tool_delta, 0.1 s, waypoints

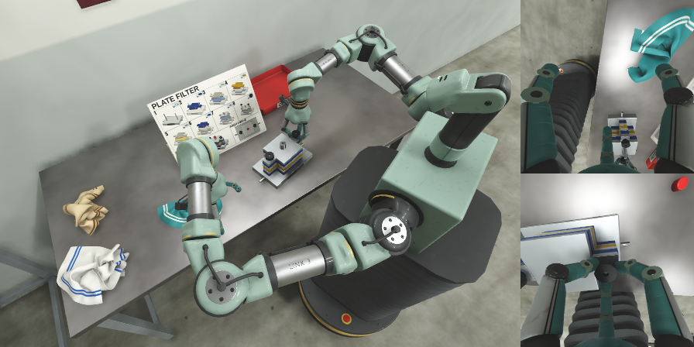R 104 786 731, 0 100 0, 99 0 14, 25, tips 0 -22 146, 14 12 145, -19 8 146. L -163 703 376, 0 100 0, -96 0 29, 142, tips 0 82 147, 71 -41 147, -71 -41 147. Base. Camera 913, -4 82 57, 100 5 0

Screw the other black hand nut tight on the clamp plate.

R500500500500500500486t500526486i477481483m526479480 L500500500500500499500 B500500500
